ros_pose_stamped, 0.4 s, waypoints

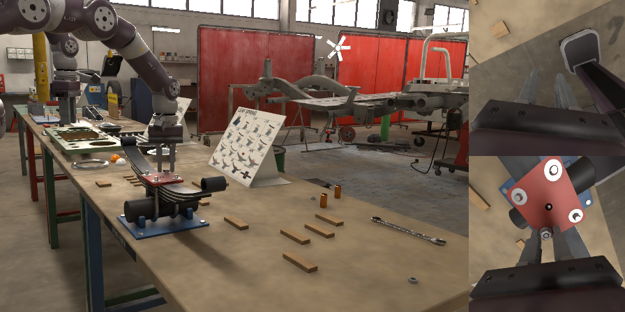R 548 13 151, 0 0 -100, -93 37 0, 24. L 338 296 265, -1 0 -100, -55 -84 0, 32. Base. Camera 120 -1068 425, 51 84 -20, 86 -52 2
right_pose: {position: {x: 0.5476, y: 0.0129, z: 0.1511}, orientation: {x: 0.561, y: -0.828, z: -0.003, w: 0.000}}
right_gripper: {position: 0.0241}
left_pose: {position: {x: 0.3376, y: 0.2964, z: 0.2646}, orientation: {x: 0.959, y: -0.285, z: -0.005, w: 0.001}}
left_gripper: {position: 0.0318}
base: {forward: 0.0000, left: 0.0000, turn_left: 0.000}

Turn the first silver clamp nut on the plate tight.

right_pose: {position: {x: 0.5473, y: 0.0129, z: 0.1512}, orientation: {x: 0.863, y: -0.506, z: -0.003, w: -0.002}}
base: {forward: -0.0002, left: 0.0001, turn_left: 0.000}
